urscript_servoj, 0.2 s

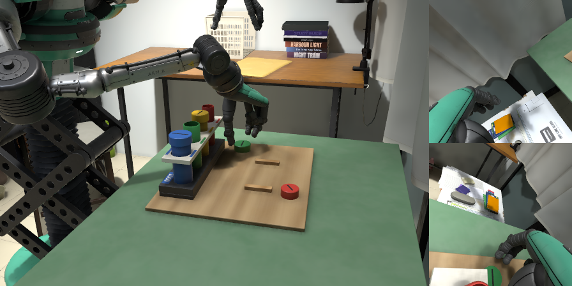R joints 61 41 -52 88 79 -65 -29, 569 -129 44, 0 0 -100, 48 88 0, 52, tips 15 13 124, 24 80 125, 6 80 125, -10 41 65, -21 39 59. L joints 97 56 -70 123 65 -90 63, 494 154 240, 0 0 -100, -100 0 0, 96, tips 15 12 123, 21 -106 124, 4 -106 125, -13 -107 122, -28 -104 102. Torso joints 209. Camera 736 -928 378, -25 88 -40, 96 26 -3
servoj([1.0578, 0.7240, -0.9141, 1.5429, 1.3701, -1.1268, -0.5011]) # right
rq_move(117) # right
set_thumb([0.015, 0.013, 0.124]) # right
set_index([0.024, 0.080, 0.125]) # right
set_middle([0.006, 0.080, 0.125]) # right
set_ring([-0.010, 0.041, 0.065]) # right
set_little([-0.021, 0.039, 0.059]) # right
servoj([1.6881, 0.9836, -1.2239, 2.1501, 1.1269, -1.5639, 1.1021]) # left
rq_move(0) # left
set_thumb([0.015, 0.012, 0.123]) # left
set_index([0.021, -0.106, 0.124]) # left
set_middle([0.004, -0.106, 0.125]) # left
set_ring([-0.013, -0.107, 0.122]) # left
set_little([-0.028, -0.104, 0.102]) # left
set_torso([0.209])

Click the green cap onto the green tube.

servoj([1.0469, 0.7090, -0.9241, 1.5173, 1.3570, -1.1129, -0.5157]) # right
rq_move(139) # right
set_thumb([0.015, 0.018, 0.124]) # right
set_index([0.024, 0.075, 0.125]) # right
set_middle([0.006, 0.075, 0.125]) # right
set_ring([-0.010, 0.041, 0.066]) # right
